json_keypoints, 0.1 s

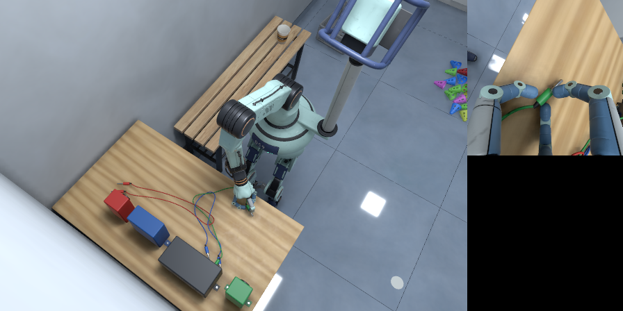R 364 103 8, 26 49 -83, 96 -5 27, 26, tips 0 -21 132, 18 11 133, -18 11 132. Base. Camera 861 333 1551, -39 -25 -89, -57 82 2
{"arm": {"points": [333.3, 45.0, 107.7, 342.1, 104.4, 1.3, 386.5, 102.3, 13.8], "thumb": [0.0, -20.8, 132.1], "index": [18.4, 10.7, 132.8], "middle": [-18.0, 11.1, 132.3]}, "base": [0.0, 0.0, 0.000]}

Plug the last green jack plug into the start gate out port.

{"arm": {"points": [333.9, 45.0, 102.2, 347.4, 104.1, -3.0, 383.2, 102.4, 7.2], "thumb": [0.0, -16.3, 132.9], "index": [13.4, 7.7, 132.8], "middle": [-15.1, 8.9, 132.6]}}
